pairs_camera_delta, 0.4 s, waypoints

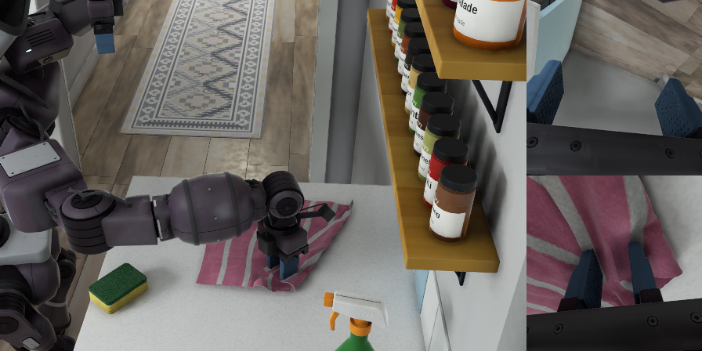R 38 177 1405, 2 82 58, 62 44 -65, 30. L -365 -317 1643, -1 81 59, -20 -58 79, 94. Camera 990, 1 -81 -59

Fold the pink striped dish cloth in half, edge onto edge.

R: position x=-4 y=-2 z=+6 rotation rx=+0.0 ry=+0.0 rz=+0.1 grip=-22 | L: position x=+0 y=+0 z=+0
